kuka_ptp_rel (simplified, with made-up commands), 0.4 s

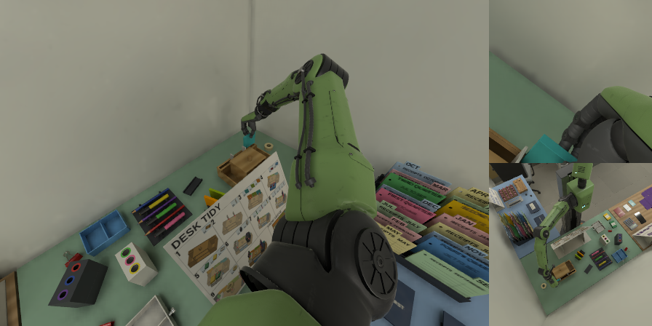R joints -55 121 63 27 121, 529 -582 153, -4 -1 -100, 100 0 -4, 5, tips 16 35 124, 24 56 125, 6 54 125, -10 43 55. Torso joints 665. Base. Head -49 46. Camera 103 -62 642, 46 -52 -72, -75 -66 0

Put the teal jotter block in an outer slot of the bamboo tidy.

PTP_REL {A1 0.07, A2 -0.02, A3 -0.17, A4 0.35, A5 -0.03}
GRIP(0.0)
SET_torso({t1 -2.8})
